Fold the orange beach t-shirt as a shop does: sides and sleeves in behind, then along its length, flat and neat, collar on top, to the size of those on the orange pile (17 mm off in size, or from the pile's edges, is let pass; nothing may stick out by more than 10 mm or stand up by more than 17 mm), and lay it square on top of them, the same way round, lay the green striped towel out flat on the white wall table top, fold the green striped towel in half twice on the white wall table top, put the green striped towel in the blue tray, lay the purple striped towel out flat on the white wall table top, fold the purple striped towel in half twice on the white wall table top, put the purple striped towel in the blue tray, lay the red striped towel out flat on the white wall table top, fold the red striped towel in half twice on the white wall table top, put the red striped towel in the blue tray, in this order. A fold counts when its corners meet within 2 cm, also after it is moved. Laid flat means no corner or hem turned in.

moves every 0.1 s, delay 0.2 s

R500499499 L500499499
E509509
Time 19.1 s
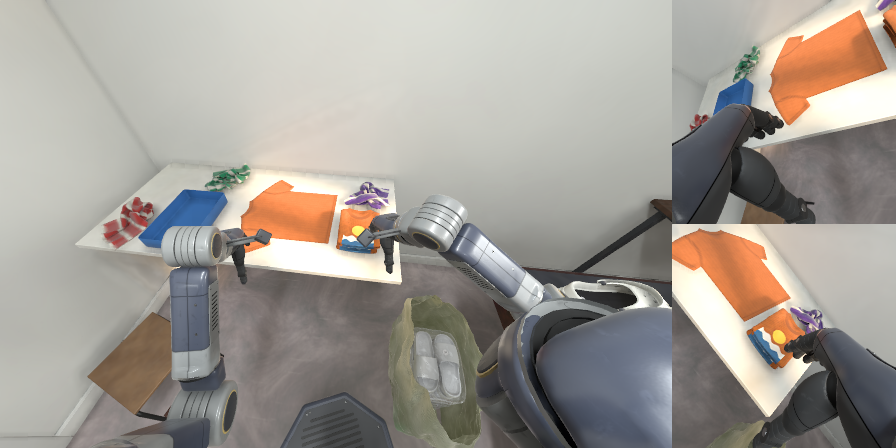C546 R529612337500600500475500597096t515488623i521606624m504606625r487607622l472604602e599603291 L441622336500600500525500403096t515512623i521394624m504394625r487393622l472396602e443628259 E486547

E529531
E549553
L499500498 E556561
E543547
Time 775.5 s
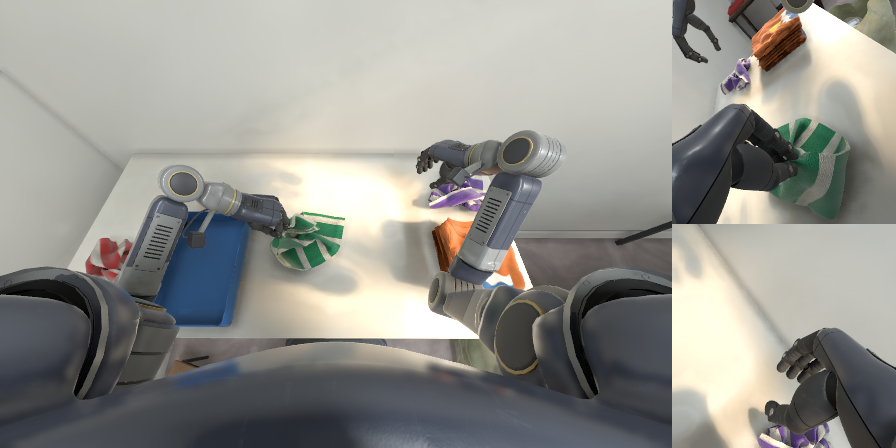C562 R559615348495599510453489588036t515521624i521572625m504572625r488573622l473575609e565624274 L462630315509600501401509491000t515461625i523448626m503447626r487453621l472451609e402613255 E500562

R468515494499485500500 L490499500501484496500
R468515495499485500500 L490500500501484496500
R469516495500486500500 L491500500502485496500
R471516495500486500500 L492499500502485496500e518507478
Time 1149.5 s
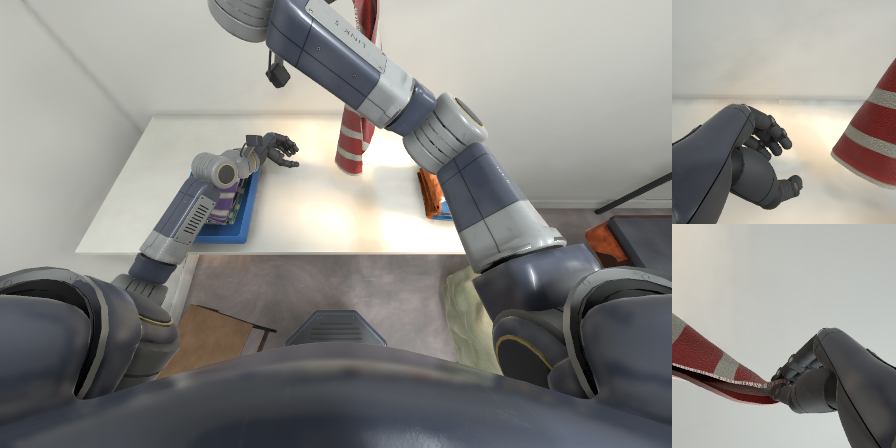C562 R510533379588517545454498589000t515540626i521552626m503550626r487547622l472549610e543559322 L471620372569569521515515402032t515477624i521430625m504430625r488430622l472427609e404611268 E500562

hold
hold
hold
hold
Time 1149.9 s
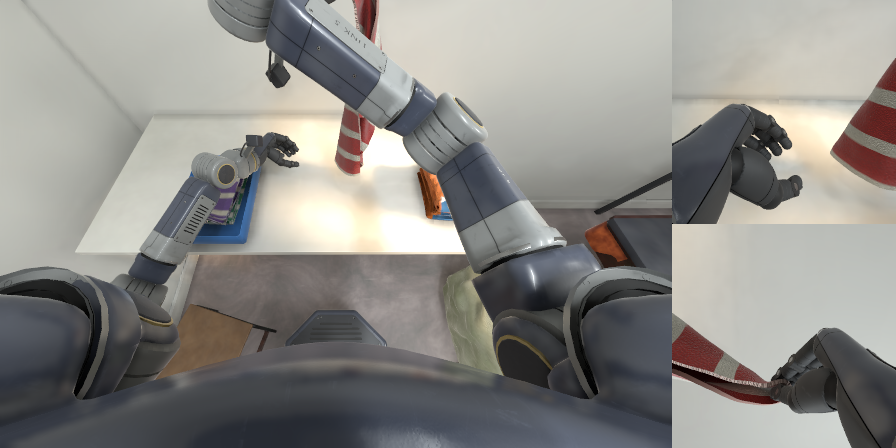C562 R510533379588517545454498589000t515540626i521552626m503550626r487547622l472549610e543559322 L471620372569569521515515402032t515477624i521430625m504430625r488430622l472427609e404611268 E500562

hold
hold
hold
hold
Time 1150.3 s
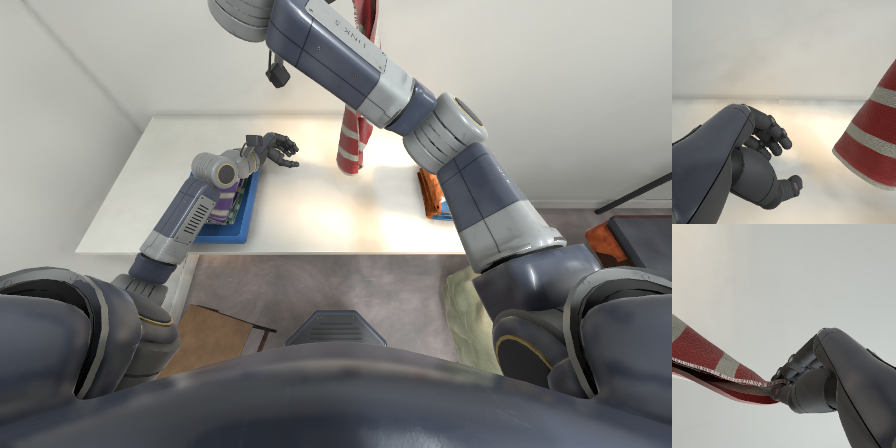C562 R510533379588517545454498589000t515540626i521552626m503550626r487547622l472549610e543559322 L471620372569569521515515402032t515477624i521430625m504430625r488430622l472427609e404611268 E500562

hold
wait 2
L501499498
R501499498500501500500 L501500494499499500500
R501499497500502501500 L501500490499497499500
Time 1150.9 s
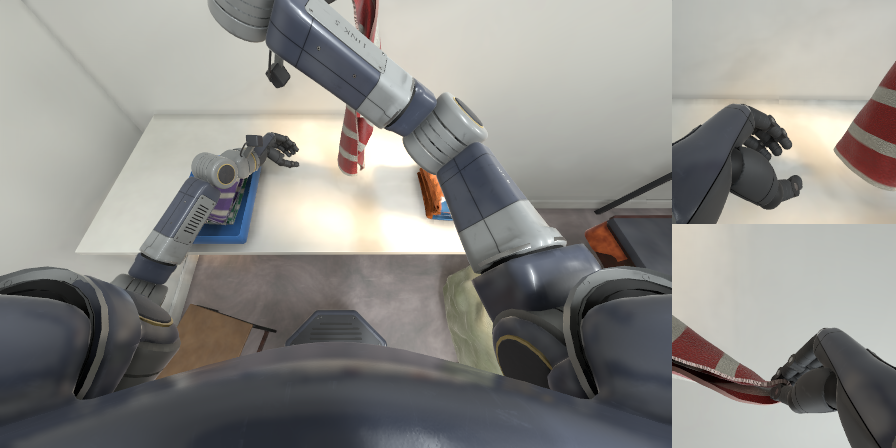C562 R510533379588517545454498589000t515540626i521552626m503550626r487547622l472549610e543559322 L471620372569569521515515402032t515477624i521430625m504430625r488430622l472427609e404611268 E500562

R501499496500503501500 L501500485500494499500e509512485
R501499496500504501500 L502500480500492499500e514515479
R501499496500505501500 L503501477499491499500
R501499495500505501500 L503501477499491499500
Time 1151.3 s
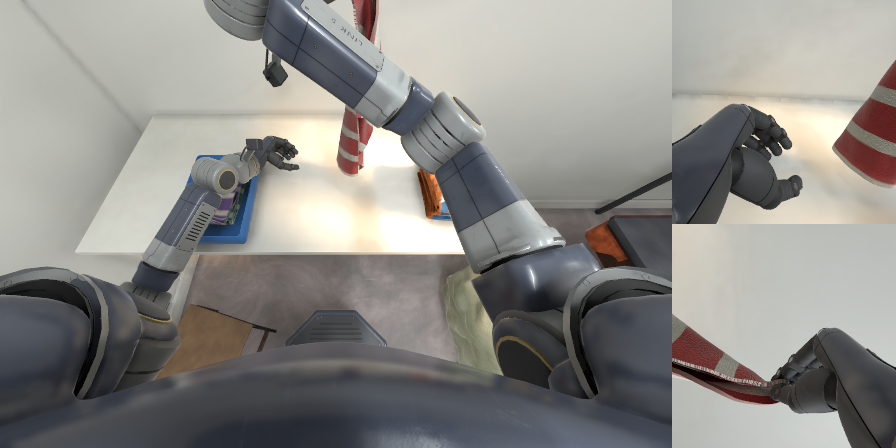C562 R510533379589518543457498590000t515540626i521552626m503550626r487547622l472549610e541559321 L471620368569569524520514403032t515477624i521430625m504430625r488430622l472427609e406614264 E500562

R500499495500505501500 L504501477499490498500
R500499496500505501500 L504501478499490498500
R501499496500505501500 L504501480499490499500e535514474
R501499496500505501500 L504501481499490499500e522507478
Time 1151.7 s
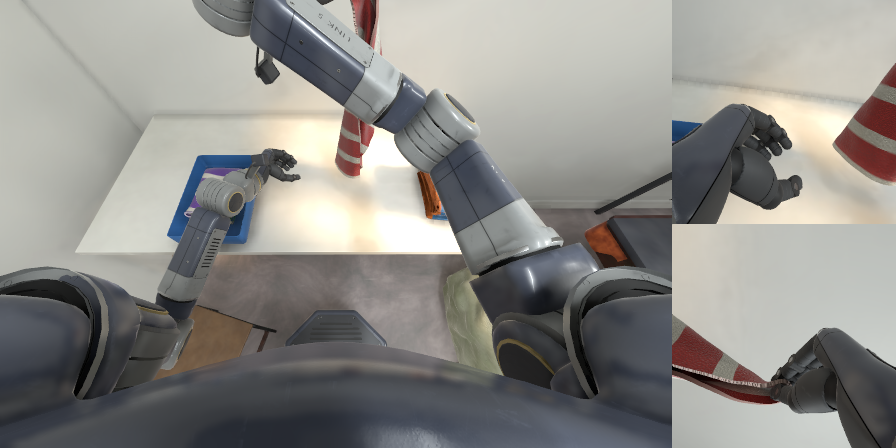C562 R510533377591520536464498593000t515540626i521552626m503550626r487547622l472549610e538557321 L472621359566567533534512407032t515477624i521430625m504430625r488430622l472427609e419623251 E500562

R500499496500504501500 L505501482500490498500e504501483
R500499496500504500500 L505501483500490498500e491497488
R500499496500504500500 L506502484499491499500e488495493
R500499496500505501500 L507501484499490498500e489495497
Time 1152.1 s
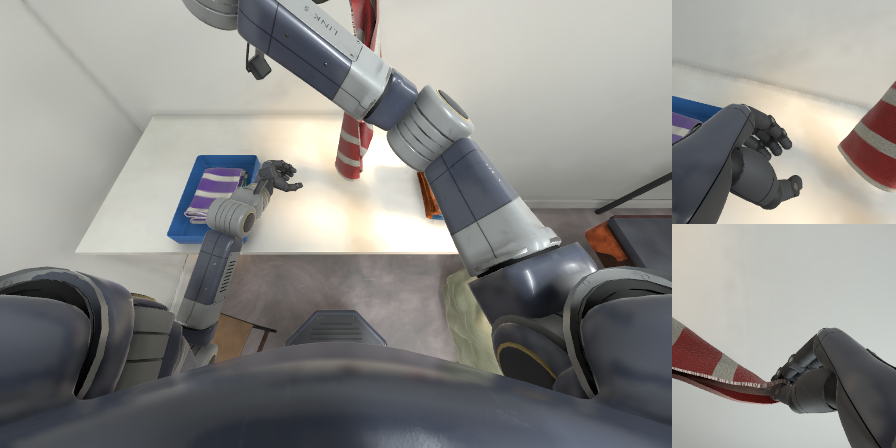C562 R509533376593521529471498596000t515540626i521552626m503550626r487547622l472549610e535555320 L473621352562566543549511413032t515477624i521430625m504430625r488430622l472427609e428626241 E500562

R501500497500505501500 L509501485500490498500e490496500
R501500496500504501500 L510501485500490498500e493498503
R500499496500504501500 L510501486500490498500e496499506
R500499497500504500500 L511501486500489498500e500501509
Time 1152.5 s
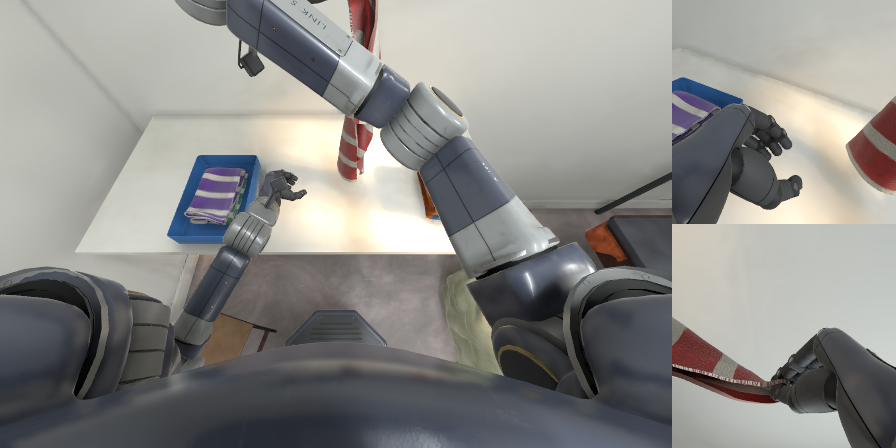C562 R509533374595522522478498597000t515540626i521552626m503550626r487547622l472549610e532554320 L475622346556564552562509422032t515477624i521430625m504430625r488430622l472427609e423624239 E500562

R501499497500504500500 L511501487501489498500e504502511
R501499496500504501500e492501497 L512501488501489498500e508504511
R501499496500504501500e489504496 L512501489500490498500e512505511
R500500497500504500500e488506496 L512500489501490498500e516506510
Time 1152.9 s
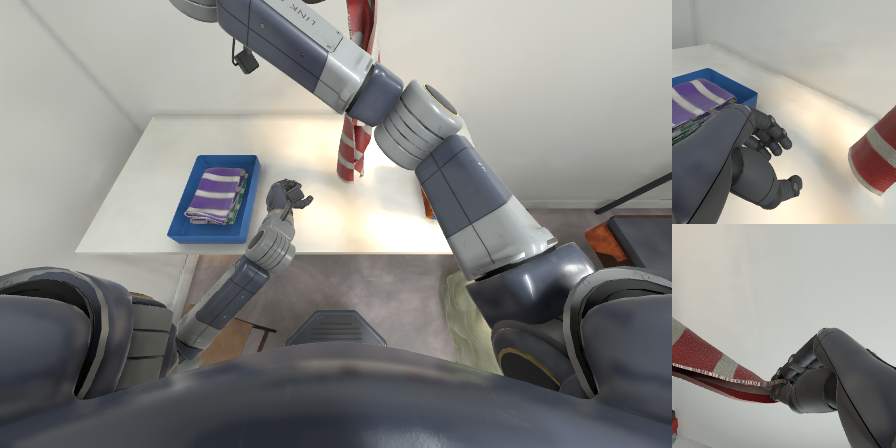C562 R509533373596522516484498599000t515540626i521552626m503550626r487547622l472549610e530553319 L479622341549562561574507433032t515477624i521430625m504430625r488430622l472427609e422624242 E500562

R500499497500504500500e488505495 L512501490501489499500e520507509
R500499496500504501500e489504495 L513501491501489499500e524507506
R501499496500504501500e490504495 L513501492501490498500e527506502
R501499496500503500500e490503495 L513501493501490498500e530506498
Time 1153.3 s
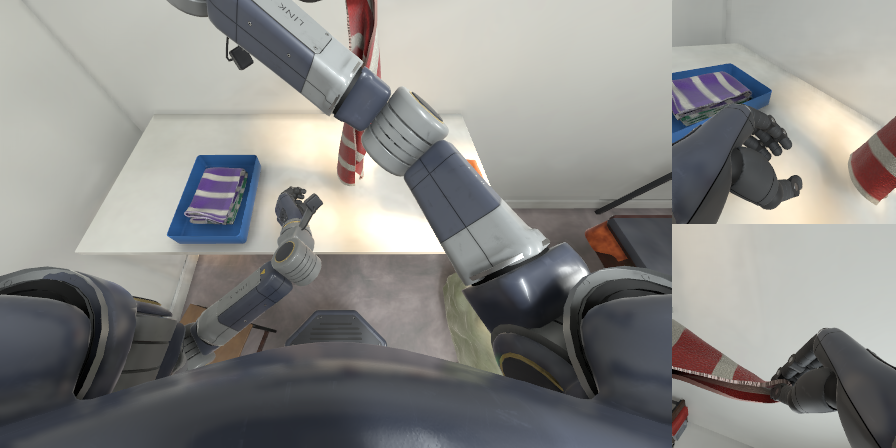C562 R509533372597523510490498599000t515540626i521552626m503550626r487547622l472549610e525555317 L484622336540560569584506446032t515477624i521430625m504430625r488430622l472427609e428626247 E500562

R500499496500503500500e490502495 L513501494501489499500e534505494
R500500496500504501500e490501495 L513501494501489499500
R501500496500504501500e489501495 L513501495501489499500
R501499496501504500500e491501495 L514501495501489499500e541498481
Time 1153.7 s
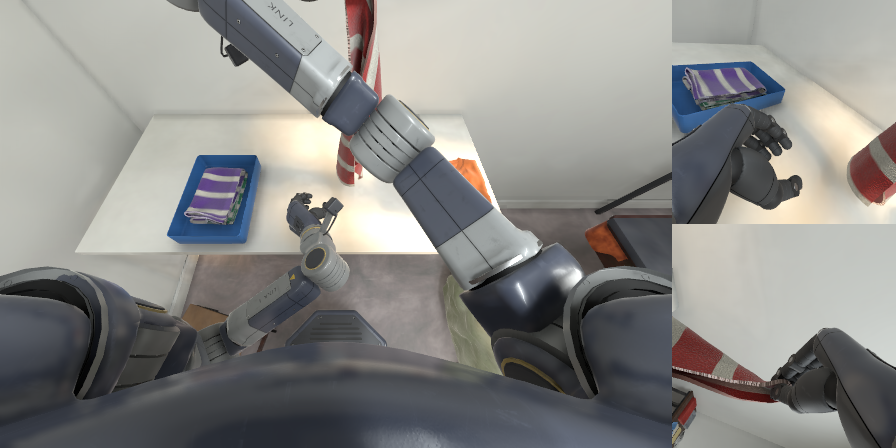C562 R508533371597524505495498600000t515540626i521552626m503550626r487547622l472549610e520556315 L489623334530558576592504461032t515477624i521430625m504430625r488430622l472427609e440629246 E500562

R500499496501504500500e491500495 L514502495501490499500e543495478
R500499496500504501500e491499495 L515503494501490499500e541494481
R500498496500504501500e492498494 L515501495502489499500
R500499496500504500500e492499494 L515501496502489499500
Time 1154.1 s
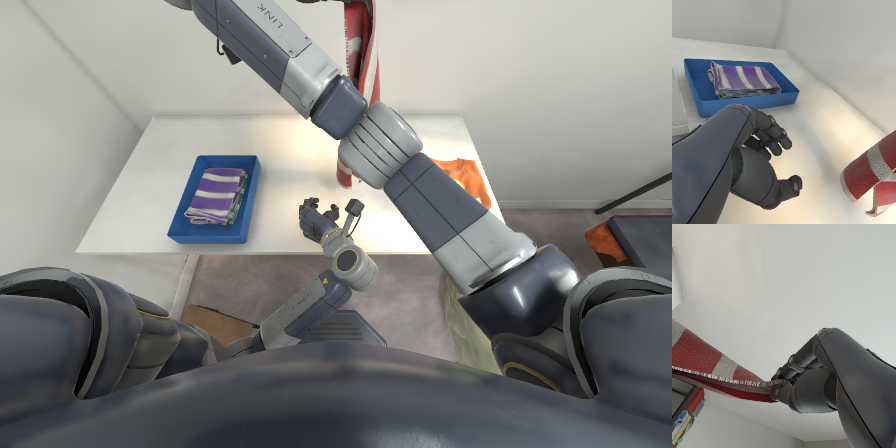C562 R508533370597525499502498600000t515540626i521552626m503550626r487547622l472549610e516557313 L494624332518557580597503476032t515477624i521430625m504430625r488430622l472427609e458629239 E500562

R500500496500503501500e490499495 L515502497501489499500
R500500496500504501500e492499495 L514502497501489499500e536486494
R500499496501504500500e492497494 L514501498502490500500e535483493
R500498496501504500500e492496495 L514501498502490500500
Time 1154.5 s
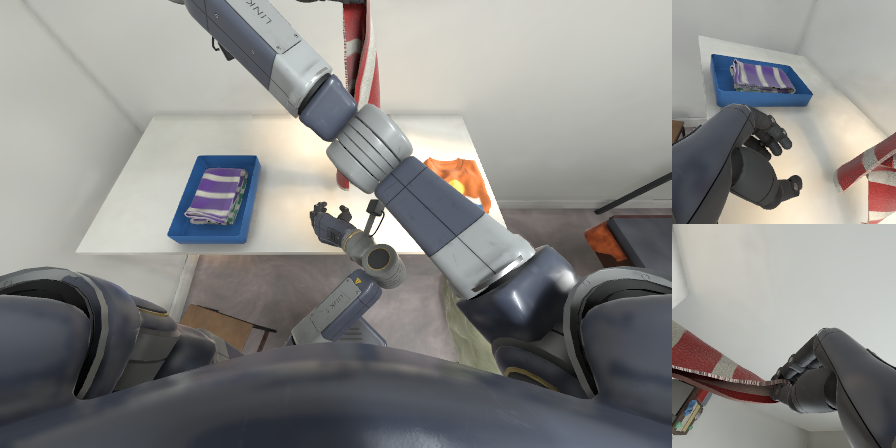C562 R508533368596527493507498600000t515540626i521552626m503550626r487547622l472549610e512556310 L500625331505555583600502493032t515477624i521430625m504430625r488430622l472427609e474624235 E500562

R500499496500504501500e493496494 L514502499502489499500
R500499496500504501500e492495494 L513503501502489499500
R500499496500504501500e492495494 L513503504502489500500e530481510
R500500496500504501500e492494494 L513503507501489500500e532478511
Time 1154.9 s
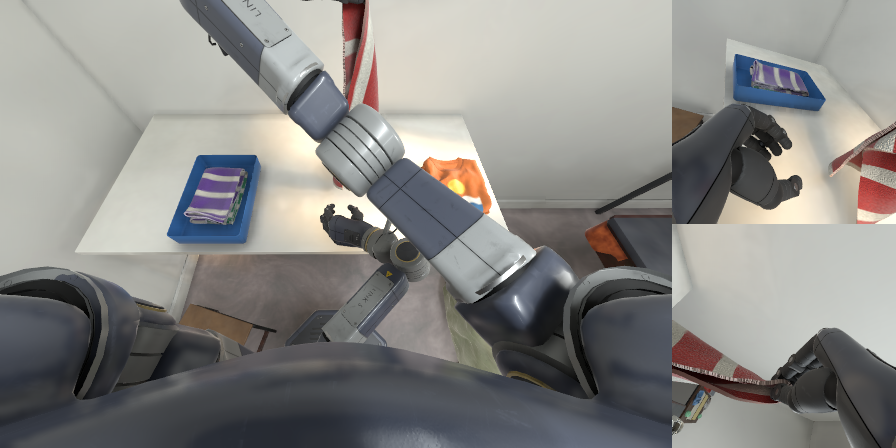C562 R508533367595527488514498599000t515540626i521552626m503550626r487547622l472549610e509554308 L505625331491553584600501510032t515477624i521430625m504430625r488430622l472427609e488617234 E500562

R500499496501504501500e493493494 L512502509501490500500e528479516
R500499497501503500500e493493496 L510503510502492500500
R499500497500502500500e496496496 L508503509502494500500
R499499497500502500500e498495497 L505501506501495499500
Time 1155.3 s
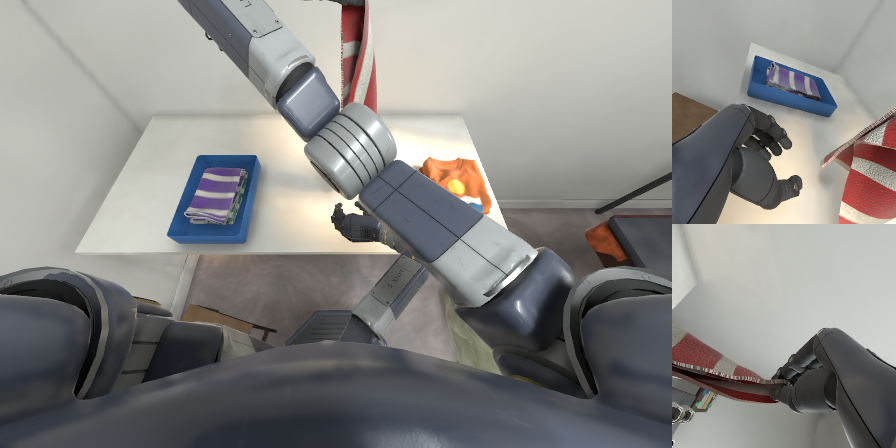C562 R508533365594529482520497598000t515540626i521552626m503550626r487547622l472549610e505552305 L510627334477551583597501526032t515477624i521430625m504430625r488430622l472427609e501608239 E500562

Re498496498
hold
hold
L500500499
